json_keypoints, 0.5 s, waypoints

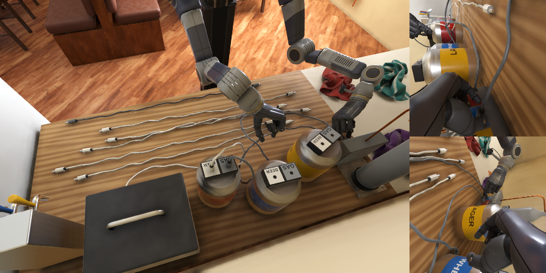R 633 -69 166, 50 3 -87, -13 99 -4, 16, tips 15 25 124, 15 68 126, 6 43 74, -10 40 66, -22 39 60. L 665 276 56, 73 -2 -69, 2 100 0, 12, tips 15 -27 124, 15 -66 125, 7 -44 74, -10 -40 66, -21 -39 59. Base. Camera 908 -370 736, -50 15 -85, 29 96 0
{"right": {"points": [573.8, -72.7, 270.5, 635.6, -86.7, 167.0, 630.8, -51.2, 165.6], "thumb": [14.7, 25.0, 124.1], "index": [15.4, 68.3, 125.6], "middle": [6.3, 43.3, 74.3], "ring": [-9.7, 40.3, 65.6], "little": [-21.6, 38.7, 59.6]}, "left": {"points": [577.9, 277.5, 138.6, 665.3, 291.7, 56.0, 664.7, 259.3, 56.1], "thumb": [14.7, -27.5, 124.3], "index": [15.3, -66.1, 125.3], "middle": [6.5, -43.7, 73.7], "ring": [-9.6, -40.4, 65.9], "little": [-21.1, -38.7, 59.3]}, "base": [0.0, 0.0, 0.000]}

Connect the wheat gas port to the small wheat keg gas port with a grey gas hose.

{"right": {"points": [599.3, -89.4, 234.2, 658.2, -88.7, 128.2, 647.2, -55.0, 128.2], "thumb": [14.8, 24.9, 124.1], "index": [14.5, 68.0, 125.6], "middle": [6.3, 43.3, 74.0], "ring": [-9.8, 40.3, 65.5], "little": [-21.2, 38.7, 59.5]}, "left": {"points": [578.0, 277.7, 138.6, 665.3, 291.9, 55.9, 664.6, 259.5, 56.0], "thumb": [14.8, -27.2, 124.1], "index": [15.2, -66.1, 125.2], "middle": [6.5, -43.9, 73.7], "ring": [-9.7, -40.5, 65.4], "little": [-20.5, -38.7, 58.9]}}
